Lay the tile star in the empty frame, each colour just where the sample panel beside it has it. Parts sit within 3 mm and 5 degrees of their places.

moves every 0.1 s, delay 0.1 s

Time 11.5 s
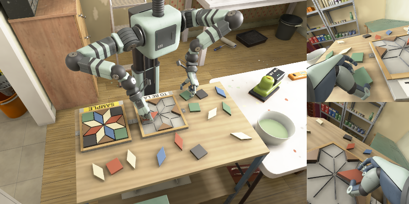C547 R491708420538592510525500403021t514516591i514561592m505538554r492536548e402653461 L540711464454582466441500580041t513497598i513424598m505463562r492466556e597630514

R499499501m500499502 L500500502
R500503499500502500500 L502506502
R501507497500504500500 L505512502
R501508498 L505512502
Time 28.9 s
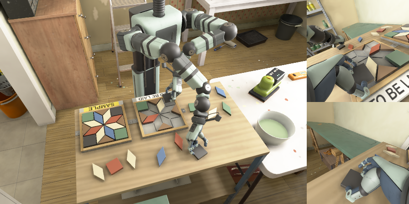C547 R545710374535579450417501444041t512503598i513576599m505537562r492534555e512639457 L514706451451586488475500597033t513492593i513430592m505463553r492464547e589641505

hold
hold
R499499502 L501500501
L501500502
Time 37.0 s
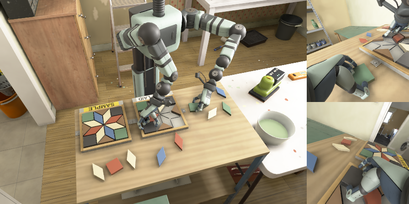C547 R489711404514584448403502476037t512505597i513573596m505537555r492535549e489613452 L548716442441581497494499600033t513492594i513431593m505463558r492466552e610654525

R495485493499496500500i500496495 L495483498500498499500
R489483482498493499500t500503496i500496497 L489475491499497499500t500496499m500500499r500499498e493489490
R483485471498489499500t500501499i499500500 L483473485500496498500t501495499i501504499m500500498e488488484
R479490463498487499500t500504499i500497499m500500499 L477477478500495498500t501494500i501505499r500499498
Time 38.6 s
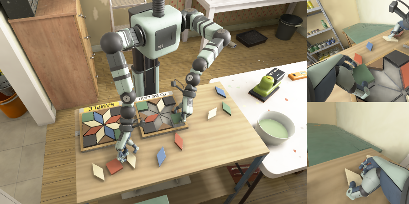C547 R470710365543578454427500431027t513512591i513566591m505536563r492534555e453617443 L523706415450586487475500597033t513492594i513431593m505462553r492464547e582647500

R500501501 L500501501
R501505502 L502506501500499500500
R503509503500501500500 L505510502500498500500
R503509502 L504511502
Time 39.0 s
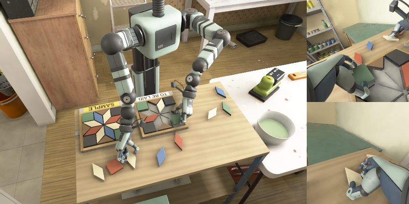C547 R470713365543578455427501432027t513512591i513566591m505536563r492534555e453619442 L524709415451586487473500596033t513492594i513431593m505462553r492464547e582648500

R501506501t500502500i500498500 L502510502t500495499i500504499
R500503502t501505500i501495500 L500507502t500498500i500502500
R499501502 L499502501t500500501i500500501
Ri501495500 Lt500501501i500499501
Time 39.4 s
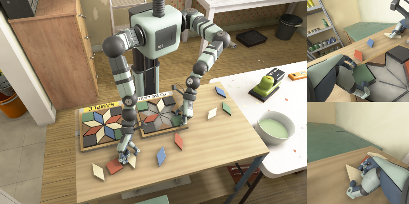C547 R470715365543578454427501432021t513516591i514563592m505536563r492534555e454621441 L524712415451586487473500596033t513492594i513431593m505462553r492464547e582650499

Rt500501500i500496500 Lt500502502i500499502
Rt500499499i500498499m500500499 Lt499502502i500498502
Rt500503499i501496498m500500498r500500498 Lt499501502
Rt500505499i501495498m500500497 Li500499501
Ri501494499m500500497r500500497 Lt499500501i500500501
Rt500502499i500497499m500500497 L500499502t499500500m500501510r500503509
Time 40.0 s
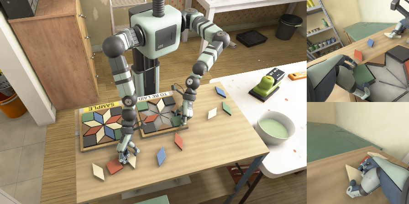C547 R470715365543578454427501432021t514515591i514561591m505536561r492534554e454621441 L524712415451586487473499596037t513495597i513428596m505462553r492464547e582650499

Ri500497499m500500497r500500498 L502495503t500496499i500503499m500501509r500502508
Rr500501498 L505492507t501493499i501507499m500500504r500501503
Rt499502499m500501498 L514496520t501492499i501507499m500500497r500500498
L522503530i500505499m500500497
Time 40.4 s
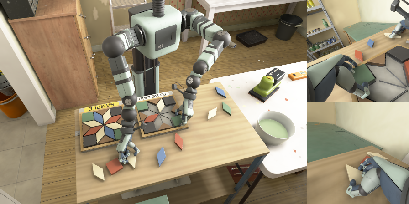C547 R470715365543578454427501432021t514515591i514562591m505536557r492534551e454620441 L526710417451586487473500596030t513490596i513433595m505463560r492466553e586649502

R501499502t499503499i500496499 L517505523t499505498i499495498m500500503r500500503
Rt499502499 L507506511t500504495i499497497
L500503502t500502495
Rt500502499 Lt500499497
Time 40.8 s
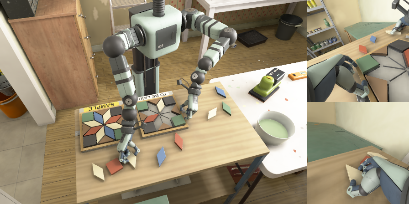C547 R471715365543578454427500432021t513516591i514562591m505537556r492535550e454621441 L531712425451586487473500596031t513491593i513432593m505464562r492466555e592649505

Lt500497499i500501499
Rt500503499i501495499m500500499r500501499 Lt500499500i500500499
Rt500504499i501494499r500501498
Rt500503499i501495499m500500498 L498500501
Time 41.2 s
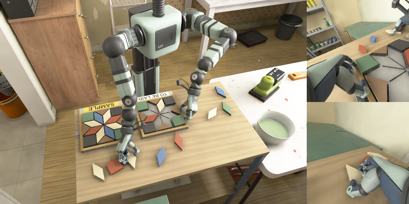C547 R470715365543578454427500432021t514516591i514562591m505537556r492535550e454621441 L531712424451586487473499596028t513489591i513433591m505463562r492466555e592649505

Rt499502499i500496499m500500499 L495502500
R500499501m500500501r500500501 L494502500
L496500501i500500501
Lt499500500
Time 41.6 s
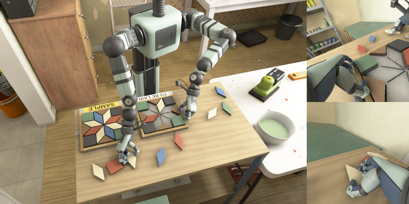C547 R470715365543578454427501432021t514516591i514562592m505537555r492536549e454621441 L529713424451586487473499596029t513489591i513432591m505463562r492466555e590649504

L500498501
Lt500500499
Rr500499500 Lt501500500
L500499502
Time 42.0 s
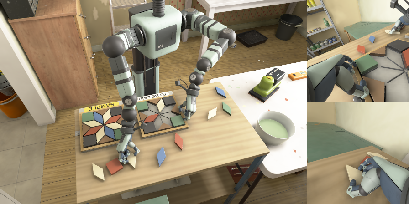C547 R470715365543578454427501432021t514516591i514562592m505537556r492535550e454621441 L529713424451586487473499596029t513489591i513432592m505463562r492466555e590649504

hold
hold
hold
Li500500499
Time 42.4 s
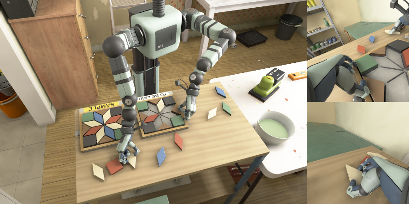C547 R470715365543578454427501432021t514516591i514562592m505537556r492535549e454621441 L529713424451586487473499596029t513489591i513432592m505463562r492466555e590649504

hold
hold
hold
R502490504500501500500 L504491502500499500500t500499500i500501501
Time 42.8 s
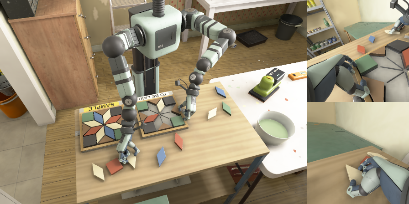C547 R470715365543578454427501432021t514516591i514562592m505537556r492535549e454621441 L529713424451586487473499596029t513489591i513432591m505463562r492466555e590649504

R505481508500503500500 L511484503500498501500
R511475518501506501500 L523481506499496502500i500501500
R517475529501509502500 L533483509498494503500
R523478537501511502500 L540488510498494503500
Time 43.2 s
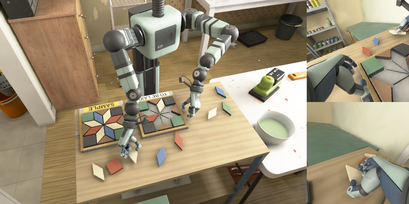C547 R474707372538579452421501438021t513516591i514562592m505537556r492535549e458613445 L538706425449585483467500595027t513488591i513433591m505463562r492466555e597645510

R525485541502511501500t500503499i501495499 L542494509499494503500
R525491543502511501500t500504499m500500499r500501499 L541499508499494503500e521507522
R525495544502512501500i501494498m500500498 L541502508499493503500
R526498544502511502500t500505498i501493498r500501498 L540507508498493503500
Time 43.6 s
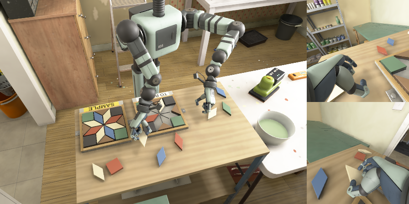C547 R485702389529581449412501452021t513516591i514562592m505537555r492536549e473607450 L556705428447582477459499591027t513488591i513433591m505463562r492466555e607647520

R526500544502511502500t500506498m500500498 L538510508498493502500
R526502544502511501500 L531515507499494502500
R524505541502511500500 L521516505499495502500
R518510532502510500500 L509511503499497501500
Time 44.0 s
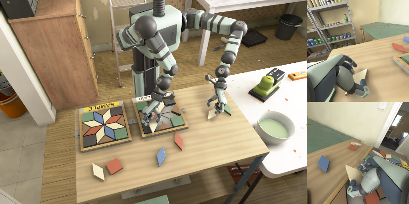C547 R497704408519583448406501467021t513516591i514562592m505537553r492536547e490608456 L570711430447579470451499587027t513488591i513433591m505463562r492466555e612651526

R512511522501508500500
R505508512501505500500t500505499
R501503504t500502499i500496499
Rm500500501r500500501
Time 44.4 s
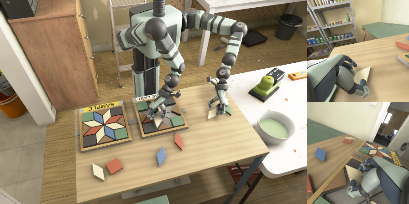C547 R500707414515584447403501475021t513516591i514562592m505537553r492536547e496611458 L570712430447579470450500586027t513488591i513433591m505463562r492466555e612652527

Rm500500502
Rr500499502
Rm500500502
R499502501
R500507500500501500500
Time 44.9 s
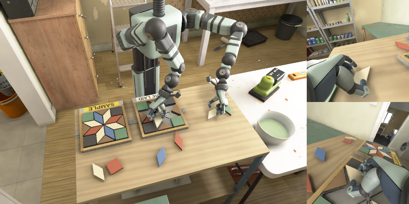C547 R500708414515584447403501475021t513516591i514562592m505537556r492535549e496611457 L570712430447579470450500586027t513488591i513433591m505463562r492466555e612652527

R500510500
R500508501
R499505500t500501499i500498499
Rt500499500i500499500
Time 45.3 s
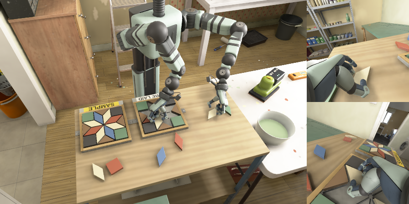C547 R501711413514584447403501476021t513516591i514562592m505537556r492535549e498614456 L570712430447579470450500586027t513488591i513433591m505463562r492466555e612652527

R498501500i500501500
R499500500
Rt500497500i500504500m500500502r500499502
Ri500504500m500499504r500499503
